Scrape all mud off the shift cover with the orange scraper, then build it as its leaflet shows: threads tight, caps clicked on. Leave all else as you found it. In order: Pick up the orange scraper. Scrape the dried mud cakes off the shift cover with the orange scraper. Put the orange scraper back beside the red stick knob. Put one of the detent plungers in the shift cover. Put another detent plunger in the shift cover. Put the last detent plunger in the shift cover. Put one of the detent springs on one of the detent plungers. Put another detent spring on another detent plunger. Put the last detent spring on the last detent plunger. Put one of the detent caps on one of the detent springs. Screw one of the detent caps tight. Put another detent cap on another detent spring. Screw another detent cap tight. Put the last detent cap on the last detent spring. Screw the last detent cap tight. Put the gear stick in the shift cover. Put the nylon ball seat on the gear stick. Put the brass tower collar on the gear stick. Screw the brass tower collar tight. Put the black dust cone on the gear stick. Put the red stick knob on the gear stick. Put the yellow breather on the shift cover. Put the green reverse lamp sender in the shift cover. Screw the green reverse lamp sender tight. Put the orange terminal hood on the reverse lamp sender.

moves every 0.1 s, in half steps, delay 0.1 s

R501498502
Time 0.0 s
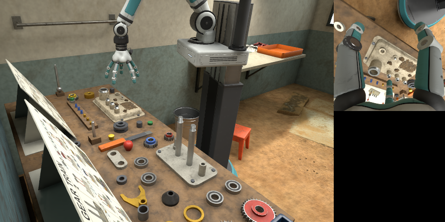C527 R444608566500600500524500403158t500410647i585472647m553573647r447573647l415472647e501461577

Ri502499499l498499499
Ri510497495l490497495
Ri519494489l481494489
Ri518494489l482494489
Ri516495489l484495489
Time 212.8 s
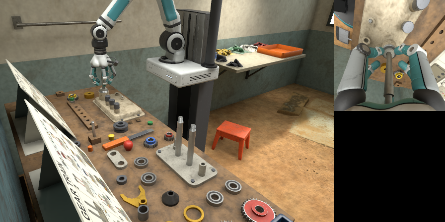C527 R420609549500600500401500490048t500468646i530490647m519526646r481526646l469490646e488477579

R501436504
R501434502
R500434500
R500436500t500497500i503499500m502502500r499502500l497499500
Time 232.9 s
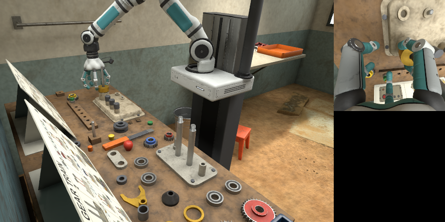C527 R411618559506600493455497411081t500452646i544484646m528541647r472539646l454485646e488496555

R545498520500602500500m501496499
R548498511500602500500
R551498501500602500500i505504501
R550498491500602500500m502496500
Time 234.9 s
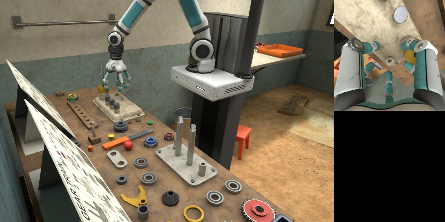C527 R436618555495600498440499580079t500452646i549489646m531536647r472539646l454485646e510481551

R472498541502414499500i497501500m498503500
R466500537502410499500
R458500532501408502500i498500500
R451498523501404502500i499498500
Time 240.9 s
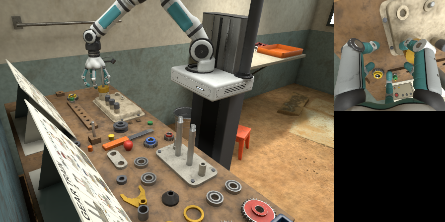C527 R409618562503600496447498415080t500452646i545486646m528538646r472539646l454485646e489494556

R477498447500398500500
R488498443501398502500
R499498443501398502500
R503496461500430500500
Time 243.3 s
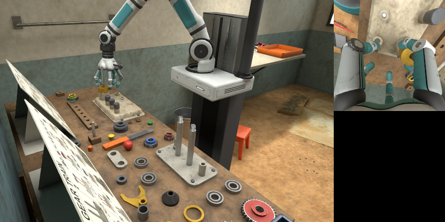C527 R426619562496600492400497508080t500452646i545483647m528540646r472539646l454485646e500487557

R533498472498588501500i503506500m502495500
R527498467498584501500
R519498464500582500500
R512498462500580500500i503507500
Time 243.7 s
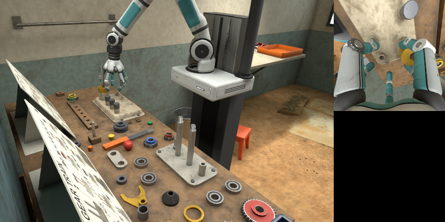C527 R433619556492600496427497568080t500452646i546484647m528539647r472539646l454485646e507483553

R506498462498578501500
R499498462498576501500
R499496466499566498500
R508494480499536496500i502508500
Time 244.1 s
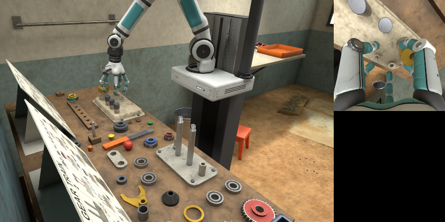C527 R435619548491600501477497597080t500452646i546484647m528539647r472539646l454485646e509482549

R514494497498500494500
R512494521499460496500
R506494540500432500500i498504499
R497496547500422500500m500499499
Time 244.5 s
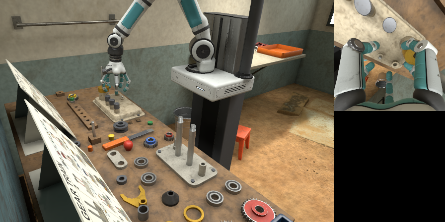C527 R437618550494600499467499594079t500452646i549488647m530535647r472539646l454485646e510481549

R487498547502418499500m499502500
R480500545503416501500i498502500m498504500
R472498541501414502500i498501500
R464498538500412500500i498500500
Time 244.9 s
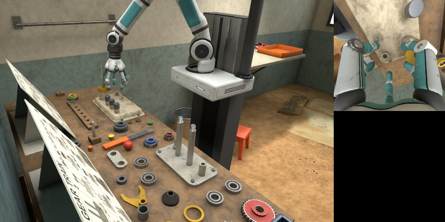C527 R434618559495600497422498563079t500452646i547489646m529536646r472539646l454485646e508482553

R456498532502408499500
R451500523503404501500i499498500
R447500512501400502500i499497500
R444498503500398500500
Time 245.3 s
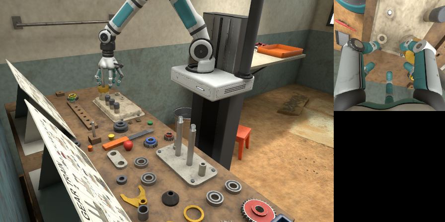C527 R423618566498600494401498488079t500452646i546488646m528538646r472539646l454485646e500487557

R444498492500398500500i500498500
R447498480501398502500
R452498470501398502500
R459498461501396502500
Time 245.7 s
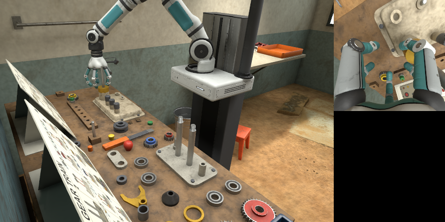C527 R411618563503600495439498421079t500452646i545486647m528538646r472539646l454485646e491493557

R469498454501396502500
R477498447501398502500
R488496443501398502500
R499498443501400502500
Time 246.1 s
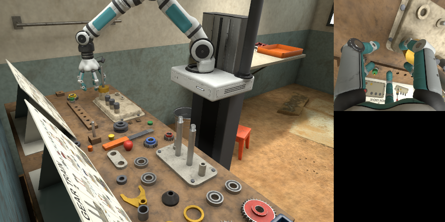C527 R404618552505600499513498401079t500452646i545485647m528538646r472539646l454485646e485498552

R503498459501430502500
R503498484500470500500
R502498499
hold
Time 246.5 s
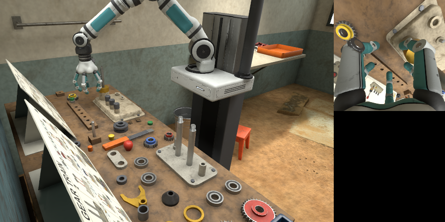C527 R404618545505600501553499415079t500452646i545485647m528538646r472539646l454485646e485498548

hold
R507502502499502498500
R514506504501500496500
R517504505502500495500
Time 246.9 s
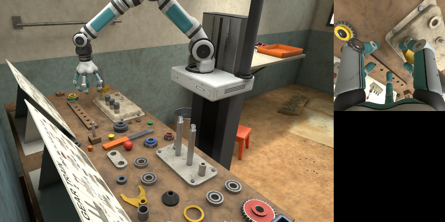C527 R404618546505600501553498415079t500452646i545485647m528538646r472539646l454485646e485498548

R514500504501502497500
R510498518499532498500
R505498539499574498500m502500500
R508498548500598500500i502502500
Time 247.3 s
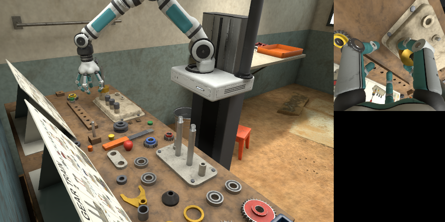C527 R407619548508600500537497407080t500452646i543484646m526540646r472539646l454485646e485498548

R515498548500604500500i503502500m503499500
R524498545498602501500i504502500
R533498539498602501500i505502501m503498500
R540498530499604498500i505503501m502497500
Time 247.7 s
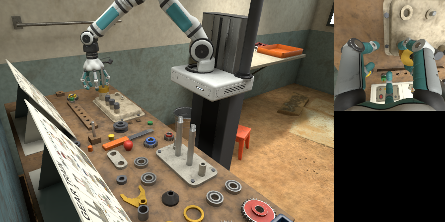C527 R410619559505600494460496408081t500452646i543484646m528541646r472539646l454485646e487496554

R544498523499604498500i505503501
R548500515500602500500m501496500
R551498506500602500500m501495500
R549498494500602500500i504504500
